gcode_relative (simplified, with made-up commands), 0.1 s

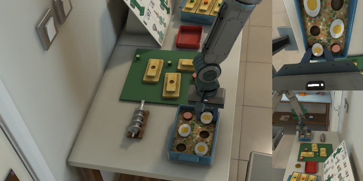R 398 118 48, 0 0 -100, 100 5 0, 43. Base. Camera 245 924 1047, 30 -63 -72, -94 -31 -13

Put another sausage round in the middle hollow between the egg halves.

G91 G1 X1.1 Y-1.4 Z15.9 A0.0 B0.0 C-0.3 S43.1
